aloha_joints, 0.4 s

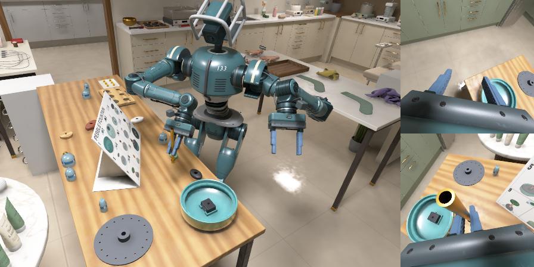R joints 87 10 -88 94 -135 87 85, 548 36 194, 67 1 -74, 0 -100 -1, 12. L joints 64 71 -37 109 -123 93 47, 511 444 320, 61 26 -74, 39 -92 0, 70. Torso joints 405. Base. Camera 1260 457 820, -77 -33 -55, -42 91 5
[1.124, 1.245, -0.644, 1.902, -2.144, 1.626, 0.819, 0.64, 1.515, 0.172, -1.544, 1.643, -2.353, 1.510, 1.487, 0.11, 0.405, 0.000, 0.000, 0.000]

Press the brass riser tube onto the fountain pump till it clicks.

[1.125, 1.246, -0.644, 1.904, -2.144, 1.628, 0.821, 0.64, 1.516, 0.175, -1.543, 1.648, -2.354, 1.511, 1.489, 0.00, 0.405, 0.032, 0.059, 0.135]
